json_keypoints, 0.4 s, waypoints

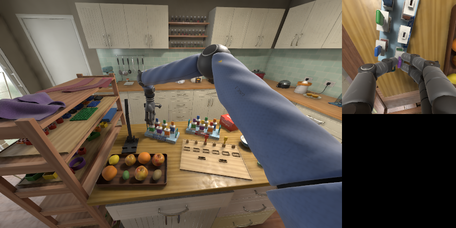R 916 76 135, -4 2 -100, -95 32 4, 7, tips 0 -15 177, 15 15 178, -15 15 178. Base. Head -5 30. Camera 149 -11 641, 86 -8 -50, -9 -100 0
{"arm": {"points": [920.6, 72.7, 254.9, 929.0, 71.4, 134.4, 903.5, 79.9, 135.6], "thumb": [0.0, -14.6, 176.6], "index": [15.2, 14.9, 177.9], "middle": [-15.2, 14.6, 178.1]}, "base": [0.0, 0.0, 0.000], "head": [-0.090, 0.515]}

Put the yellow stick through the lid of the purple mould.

{"arm": {"points": [920.6, 72.7, 254.9, 940.6, 67.4, 134.0, 891.9, 83.7, 136.1], "thumb": [0.0, -27.6, 176.6], "index": [15.2, 26.9, 177.9], "middle": [-15.2, 26.6, 178.1]}, "head": [-0.088, 0.515]}
